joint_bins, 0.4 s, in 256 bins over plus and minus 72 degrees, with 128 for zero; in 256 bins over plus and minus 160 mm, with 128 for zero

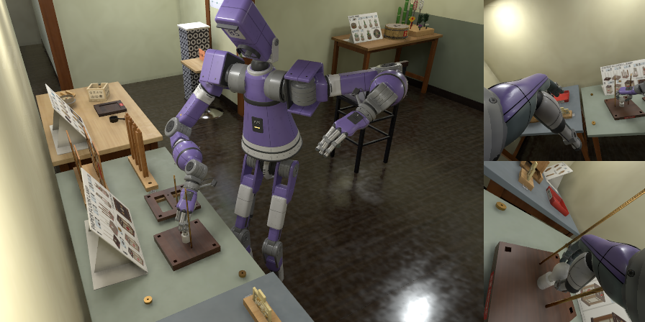R joints 40 33 -63 100 -3 -53 43, 477 -76 104, 28 -12 -95, 88 43 21, 36, tips 15 21 125, 24 72 125, 6 72 126, -10 40 66. L joints 86 125 -67 119 140 -51 -23, 288 400 490, 17 -38 -91, -95 20 -26, 96, tips 15 12 123, 21 -106 124, 4 -106 125, -13 -107 122. Torso joints 520. Base. Camera 1375 747 1095, -73 -45 -51, -52 85 -2

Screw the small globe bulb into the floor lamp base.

123 99 137 114 99 78 160 50 129 135 126 127 124 127 128 125 127 128 128 124 128 128 128 128 128 128 128 255 128 128 128 128 128 128 128 128 128 128 128 128 128 128 128 128
